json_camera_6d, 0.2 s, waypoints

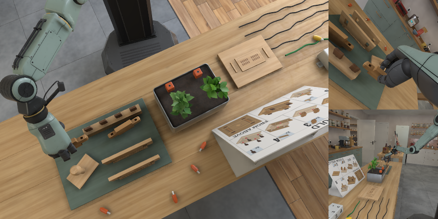R -336 120 817, -12 37 92, 52 81 -26, 12, tips 19 41 149, 28 72 147, 5 72 146, -13 48 80. Camera 904, -4 -28 -96
{"arm": {"position": [-0.336, 0.120, 0.817], "rotation": [0.847, -0.449, 0.286, 0.520, 0.813, -0.261], "gripper": 0.012, "thumb": [0.019, 0.041, 0.149], "index": [0.028, 0.072, 0.147], "middle": [0.005, 0.072, 0.146], "ring": [-0.013, 0.048, 0.080]}}

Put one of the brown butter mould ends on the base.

{"arm": {"position": [-0.333, 0.098, 0.768], "rotation": [0.840, -0.460, 0.288, 0.530, 0.808, -0.256], "gripper": 0.000, "thumb": [0.019, 0.050, 0.146], "index": [0.028, 0.069, 0.146], "middle": [0.005, 0.067, 0.144], "ring": [-0.014, 0.048, 0.079]}}
